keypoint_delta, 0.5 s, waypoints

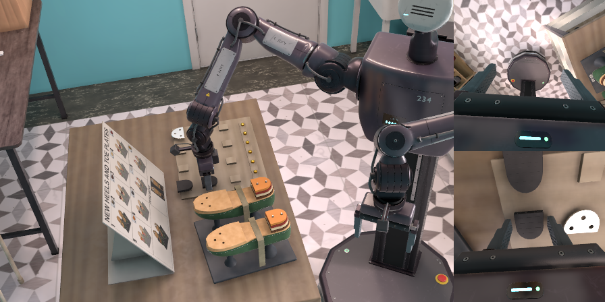R -176 1390 1392, 0 100 0, -16 0 99, 59. L 276 1133 905, 0 100 0, -90 0 43, 110. Base. Camera 2241, -5 67 74, 100 8 0

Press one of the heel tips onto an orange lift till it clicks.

R500500500495500524503500474 L500500500500500500500500500 B500500500
